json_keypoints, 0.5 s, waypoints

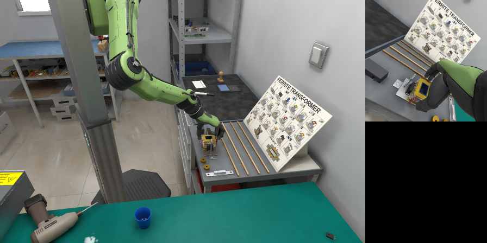R 274 -438 918, -1 -3 -100, 88 -47 0, 70, tips 15 5 125, 23 91 125, 7 89 125, -10 39 65. Base. Camera -263 -1055 1519, 46 71 -54, 84 -55 -1
{"arm": {"points": [274.9, -435.4, 1037.8, 233.9, -417.5, 917.7, 313.2, -459.4, 917.9], "thumb": [14.9, 5.3, 124.5], "index": [23.4, 90.7, 125.1], "middle": [6.7, 89.3, 125.1], "ring": [-9.8, 39.3, 65.1]}, "base": [0.0, 0.0, 0.000]}

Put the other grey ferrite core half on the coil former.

{"arm": {"points": [284.5, -411.7, 1062.7, 243.8, -394.2, 942.7, 322.3, -435.4, 942.9], "thumb": [15.0, 4.8, 124.5], "index": [23.8, 89.0, 125.1], "middle": [6.2, 89.1, 125.1], "ring": [-9.8, 39.4, 65.4]}}
